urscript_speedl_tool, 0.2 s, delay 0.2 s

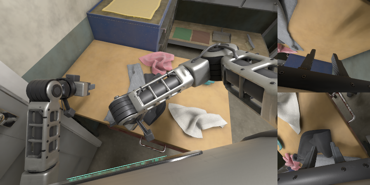R 23 481 198, 30 90 31, -62 43 -65, 38. L -226 434 313, 10 77 63, -99 0 16, 46. Base. Head -12 57. Camera 1340, 0 84 54, 100 0 0

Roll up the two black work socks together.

speedl(in_tool([-0.004, 0.047, 0.044, -0.05, 0.00, 0.00]), a=5) # right
rq_move(167) # right
speedl(in_tool([0.000, 0.000, 0.000, 0.00, 0.00, 0.00]), a=5) # left
rq_move(148) # left
set_base([0.000, 0.000, 0.00])
set_head([0.00, 0.00])
